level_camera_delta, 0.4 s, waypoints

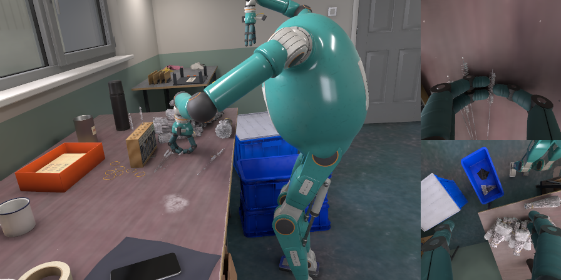R 209 132 1800, 0 100 0, -33 0 -95, 126, tips 0 -75 146, 12 74 147, -12 74 147. L -162 524 1271, -12 99 5, 93 13 -34, 5, tips 0 12 128, 12 -10 130, -12 -10 130. Base. Camera 1273, -3 35 94, 100 8 0

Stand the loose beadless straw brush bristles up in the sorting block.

R500500500 L498470500503498501495t500494498i500505498m500505499 B500500500
